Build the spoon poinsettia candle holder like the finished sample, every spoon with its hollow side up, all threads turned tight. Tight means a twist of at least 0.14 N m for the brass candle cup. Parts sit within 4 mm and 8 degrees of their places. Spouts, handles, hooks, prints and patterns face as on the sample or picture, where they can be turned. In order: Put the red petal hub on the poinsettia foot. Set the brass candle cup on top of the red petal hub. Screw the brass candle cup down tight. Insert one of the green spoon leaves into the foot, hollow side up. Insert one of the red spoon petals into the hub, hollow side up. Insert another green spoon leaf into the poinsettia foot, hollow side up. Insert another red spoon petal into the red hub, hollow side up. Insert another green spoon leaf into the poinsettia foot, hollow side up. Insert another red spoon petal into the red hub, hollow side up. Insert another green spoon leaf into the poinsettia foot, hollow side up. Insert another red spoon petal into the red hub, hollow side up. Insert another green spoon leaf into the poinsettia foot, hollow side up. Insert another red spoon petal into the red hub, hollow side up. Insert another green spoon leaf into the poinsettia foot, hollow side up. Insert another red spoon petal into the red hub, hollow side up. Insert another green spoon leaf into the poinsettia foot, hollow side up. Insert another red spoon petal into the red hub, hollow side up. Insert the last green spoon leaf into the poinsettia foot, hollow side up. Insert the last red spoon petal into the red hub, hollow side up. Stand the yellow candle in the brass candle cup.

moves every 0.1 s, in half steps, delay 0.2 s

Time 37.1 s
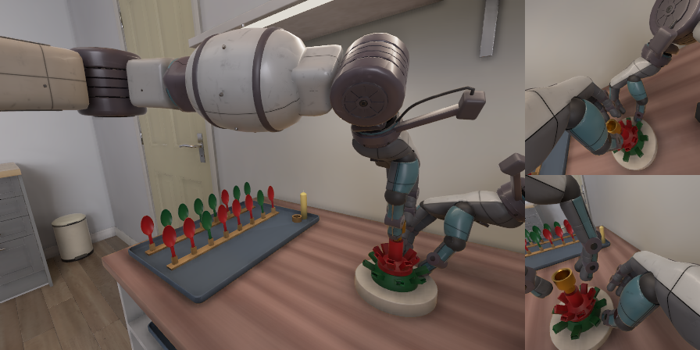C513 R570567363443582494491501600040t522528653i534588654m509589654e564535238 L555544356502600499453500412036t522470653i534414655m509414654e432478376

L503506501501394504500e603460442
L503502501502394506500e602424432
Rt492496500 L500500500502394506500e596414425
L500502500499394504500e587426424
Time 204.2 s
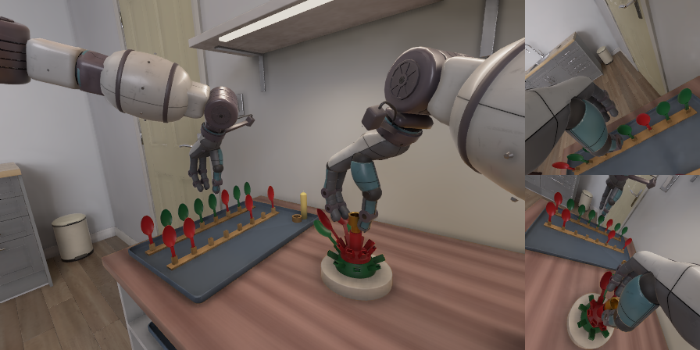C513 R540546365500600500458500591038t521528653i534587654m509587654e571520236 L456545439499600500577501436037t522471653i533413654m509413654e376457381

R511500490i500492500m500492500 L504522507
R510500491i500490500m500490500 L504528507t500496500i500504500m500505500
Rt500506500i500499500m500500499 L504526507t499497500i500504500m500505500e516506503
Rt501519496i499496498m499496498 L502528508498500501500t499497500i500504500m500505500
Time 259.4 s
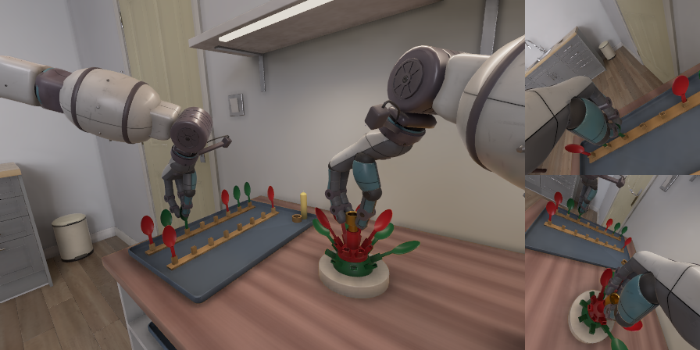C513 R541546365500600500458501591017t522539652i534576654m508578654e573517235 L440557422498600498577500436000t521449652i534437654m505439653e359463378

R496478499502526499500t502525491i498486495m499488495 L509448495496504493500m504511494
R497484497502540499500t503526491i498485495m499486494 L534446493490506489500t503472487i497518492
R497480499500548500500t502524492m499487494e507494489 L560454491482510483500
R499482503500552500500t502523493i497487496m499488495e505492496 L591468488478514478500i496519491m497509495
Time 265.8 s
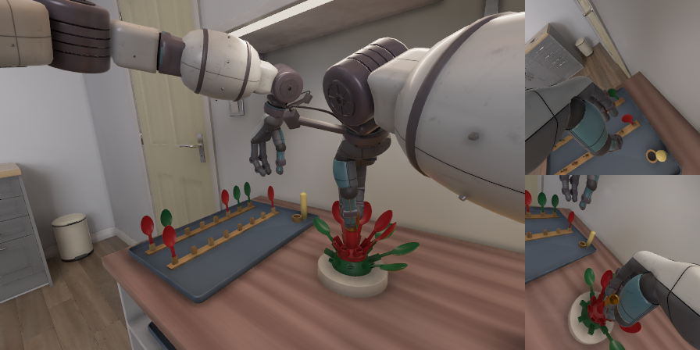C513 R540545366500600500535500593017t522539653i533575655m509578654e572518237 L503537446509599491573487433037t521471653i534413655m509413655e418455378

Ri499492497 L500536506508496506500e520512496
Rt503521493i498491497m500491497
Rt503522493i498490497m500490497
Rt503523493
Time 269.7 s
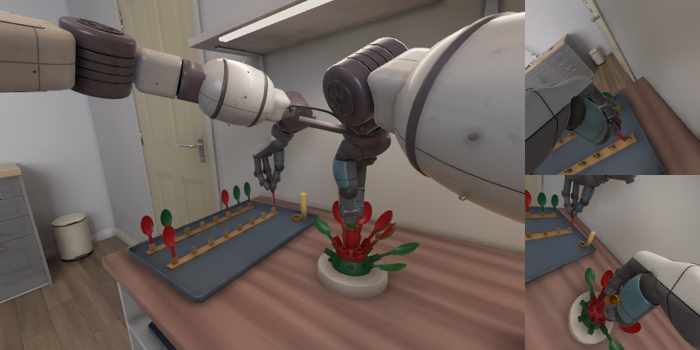C513 R540545366500600500536500593017t522539653i534575655m509578654e572518237 L503547452502600499577498436000t522450652i533437654m509437654e427465377

L516444411488500483500e442456508
L518452391486500481500e442464508
L523464381484500482500e447476506
Rt501515496i498493498 L524476377483500480500e456482506
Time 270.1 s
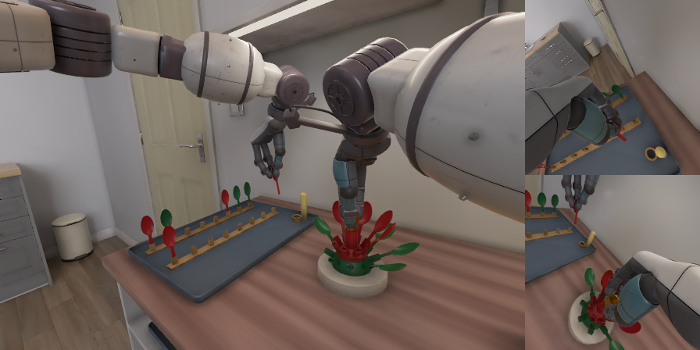C513 R540545366500600500536500593017t522539653i534575655m509578654e572518237 L506535434513599492576485436000t522450652i533437654m509437654e415455379

L527488376483500480500e461488504
L527494376483500480500
L532506376484500482500
L534518382484500482500e485516505
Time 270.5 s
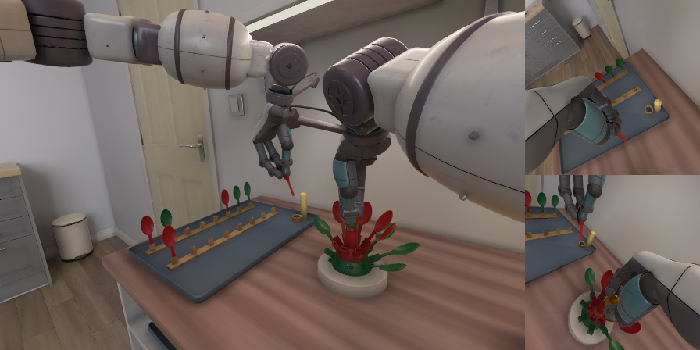C513 R540545366500600500536500593017t521539653i533575655m509578654e572518237 L511531410526595484573470438000t522450652i533437654m509437654e408453379

L534532403486502483500e493518504
L531542427487502485500e499522504
L526542456491500490500e509522503
L518538477494500496500
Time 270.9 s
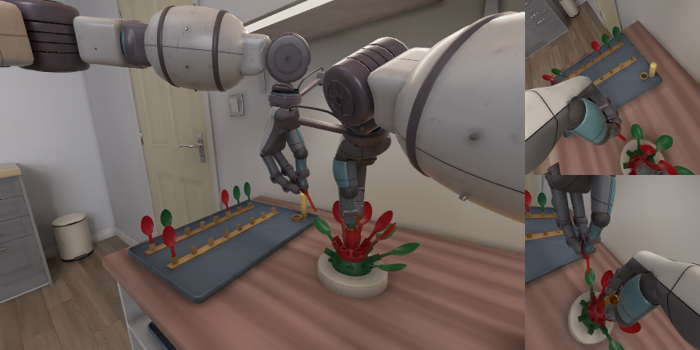C513 R540545366500600500536500593017t521539653i533575655m509578654e572518237 L519535387537589475567456441000t522450652i533437654m509437654e405455380

L510522493
hold
hold
hold
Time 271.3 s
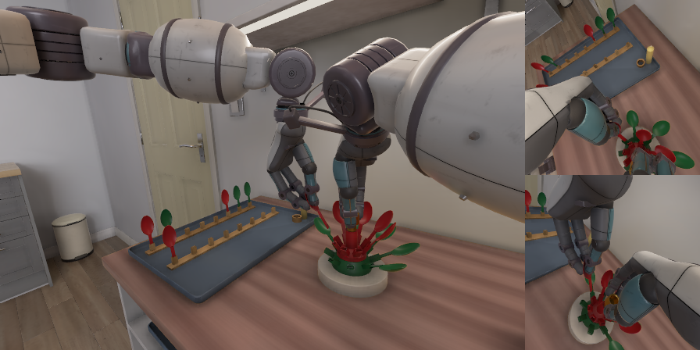C513 R540545366500600500536500593017t521539653i533575655m509578654e572518237 L522541382540587472566452443000t522450652i533437654m509437654e407459381

L504504499501502497500
L508508498503506497500
L509510495505508496500
L509510495504510494500
L507512496504508494500
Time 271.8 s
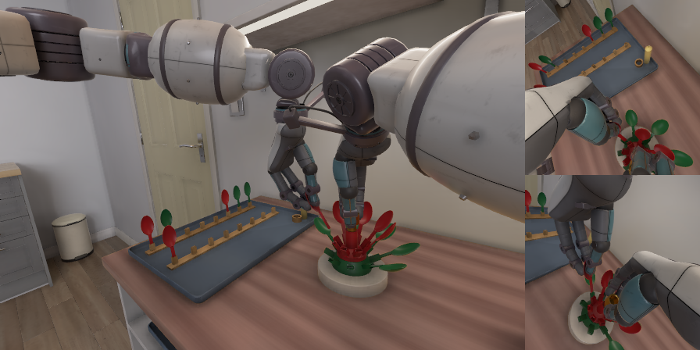C513 R540545366500600500536500593017t521539653i533575655m509578654e572518237 L523542382541587473564451440000t522450652i533437654m509437654e407459381

L505512496503506497500
L507514496
L509514495502502499500
Rt500515496 L506512494t502478491i497513495m499510495
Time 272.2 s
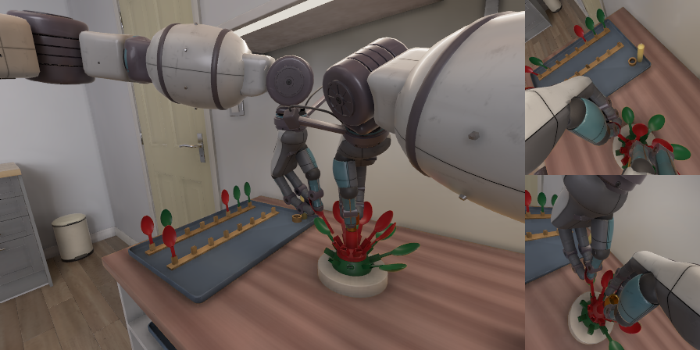C513 R540545366500600500536500593017t521539653i533575655m509578654e572518237 L524544381542587473559452435000t522450652i533437654m509437654e407461381

L504508494
L504508492
L507510489
L509510489
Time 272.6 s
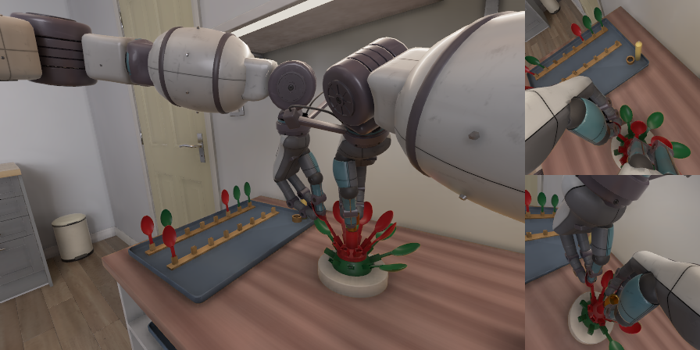C513 R540545366500600500536500593017t521539653i533575655m509578654e572518237 L525546380542587474558452434000t522450652i534437655m510437654e408461381

R499508503 L511512490
L513514494
L510516497
L504518494
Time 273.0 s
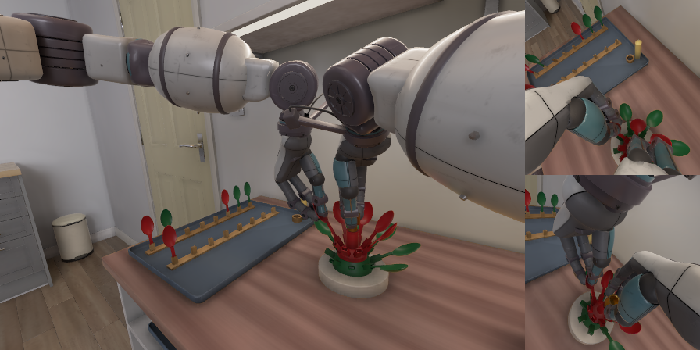C513 R540545366500600500536500593017t521538653i533575655m509578654e572518237 L526546379542587474558452434000t522450652i534437655m510437654e409462381

L504520492
R497508503 L506520487
Rt501514496i500495498 L510522484
L513522483
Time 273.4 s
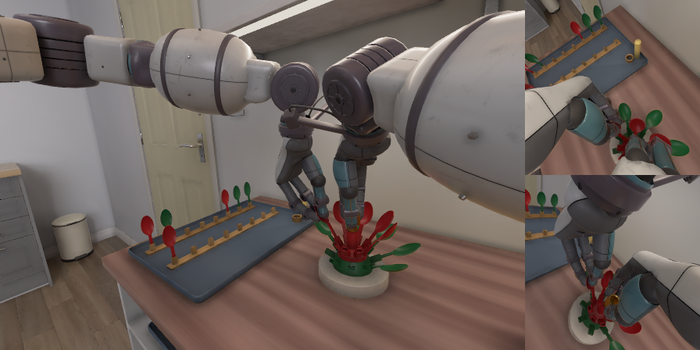C513 R540545366500600500536500593017t520538653i533575655m508578654e572518237 L526547379542587474558452434000t522450652i534437655m510437654e409462381

Rt502514496 L514524485
Rt503516496i499496499 L515528487
Rt503517495m500493498 L513530489e518508498
Ri499495499 Le514502498
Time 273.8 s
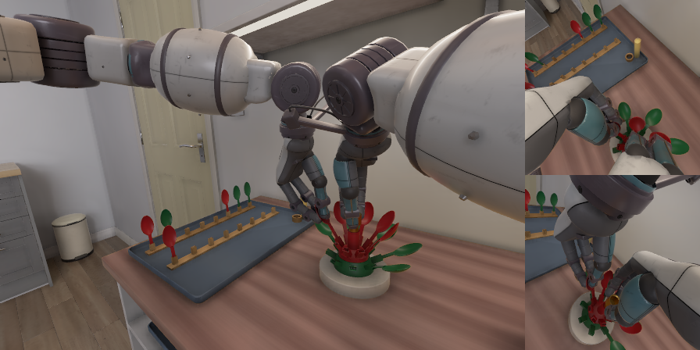C513 R540545365501600500536500593017t519538653i534573654m508578654e572518237 L527547378542587474558452434000t522449652i535437655m510436654e410463381

L511526488
Rm501493497 Li495513494m497512494
hold
Rt503515496i499497499m501494498
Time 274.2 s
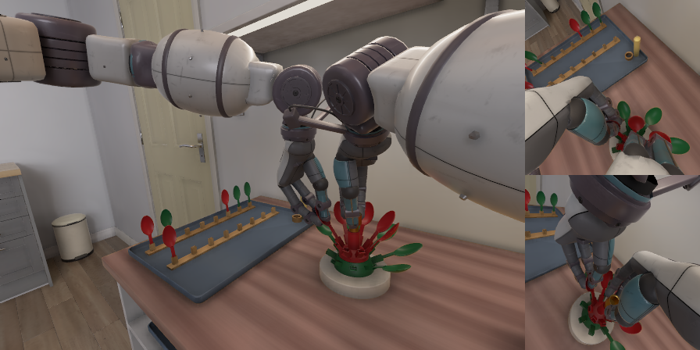C513 R541545365501600500536500593017t519538653i533573654m508577654e572518237 L528548377542587474558452434000t522448651i535436655m510436654e411462381

L506522494
L504524494
hold
L508520491
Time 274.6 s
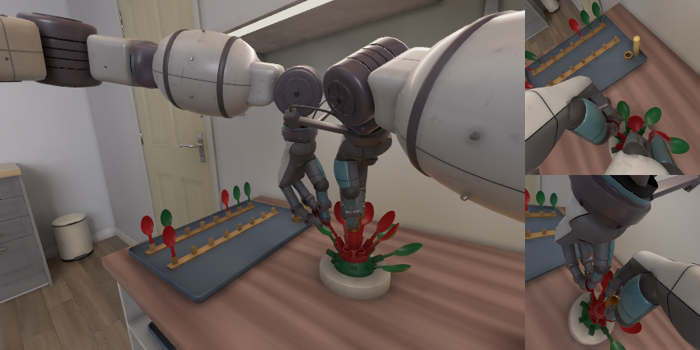C513 R541545365501600500536500593017t520538653i533573654m509578654e572518237 L527549378542587474558452434000t521447651i533435655m508436654e411462381

L510520491
L511520490
Rt504516496m500494498 L511522490
R494508506 L510522491
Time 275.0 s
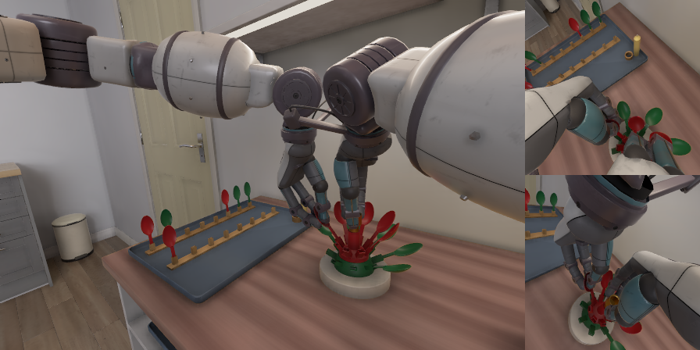C513 R541545365501600500536500593017t520538653i533573654m509578654e572518237 L527549378542587474558452434000t521447651i533434655m508436654e411462381

hold
hold
L510522493
hold
L510520491
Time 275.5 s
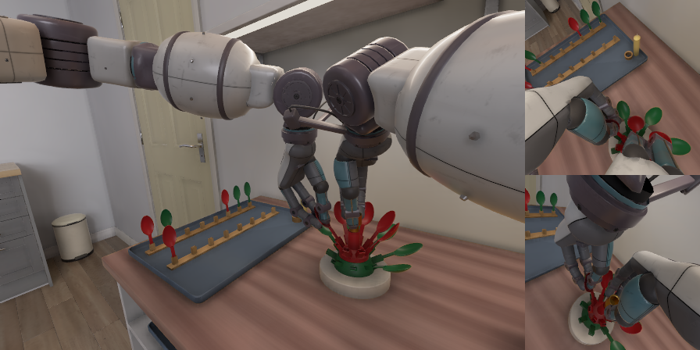C513 R541545365501600500536500593017t520538653i533573654m509578654e572518237 L528549378542587474558452434000t521447651i533434655m508436654e411463381

L511520488
L513518487
L513518489
L510518493
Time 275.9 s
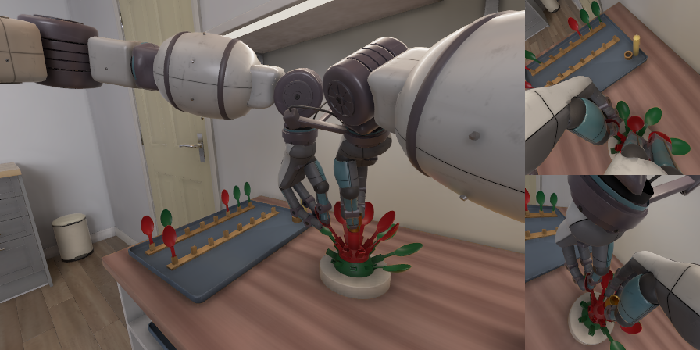C513 R541545365501600500536500593017t520538653i533573654m509578654e572518237 L528550377542587474558452434000t521447651i533434655m508436654e412463381

hold
L506518494
hold
Rt505516496
hold
R494516506t504512497i500497499m500495498 Lt502486495i498511496m500510496
Rt501504499i500499499m500498499 L503514495497502497500t501495499i499504499m500503499
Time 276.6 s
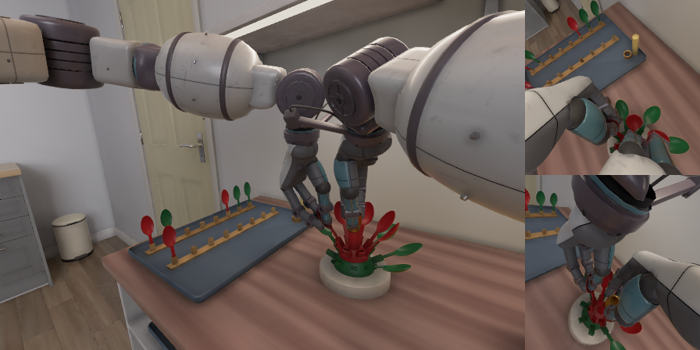C513 R541545365501600500536500593017t520538653i533573654m509578654e572518237 L528550377542587474558452434000t521447651i533434655m508436654e412463381

Rt499500500i500501500m500501500 L499510498496502495500t500501500i499500500m499500500
Rt500499500 Li499500500m499500500
Ri500502501m500501501 Li500500499m500499499
Rt500500499i500502500m500501500 Lt500500499i500499499
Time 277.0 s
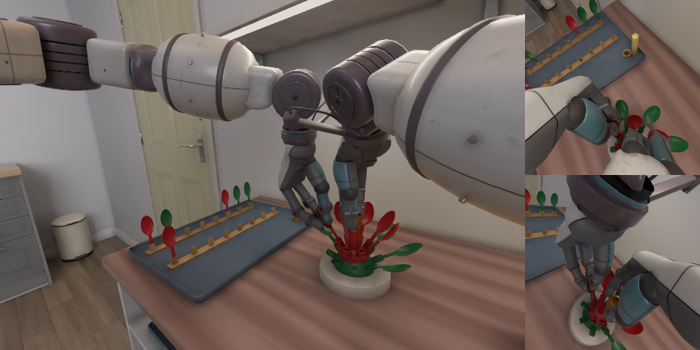C513 R540546366500600500536500593020t520536653i533573654m509579654e572518237 L528550377544586473557450434000t522448652i533433656m508435655e410463381

Rt500498500i500504500m500503500 Lt500502500i500497500m500496500
Rt501494500i500509500m500507500 Lt500509501i500492499m500490500
Rt501492500i500511500m500508500 L498500501t499516501i500488499m500488500
Rt501495500m500505500 L491488505t500517501i500488499m501488500
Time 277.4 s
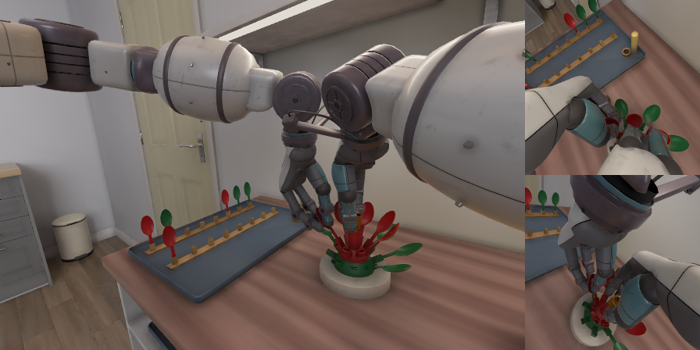C513 R540547366500600500536500593025t520534653i533577654m509581654e571519237 L528551377544586472557450434000t522450651i533430655m508432654e410464381

Rt501499500 L486474509t500515501i500489500m501489500
L483466512i500493500m501492500
L481464512
L477462520501498504500t500500501e479476498
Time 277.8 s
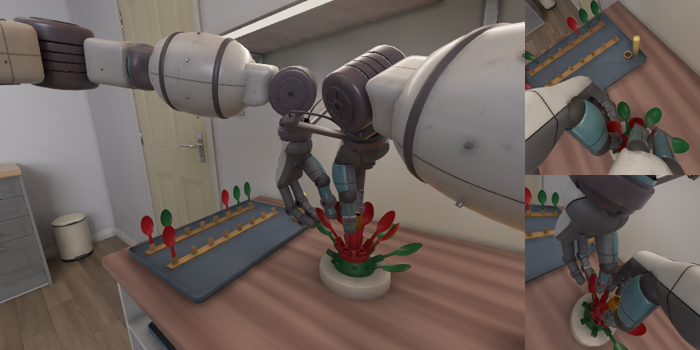C513 R540547366500600500536500593038t521528653i533587654m509587654e571519237 L526546378544586473557450435035t521471653i533415654m509415654e407462381

L470460531502498506500t500499500e480472498
L458460551506498511500e472474498
L445458572509496514500e472478498
R499504498500492500500 L434468590509496516500e472480498
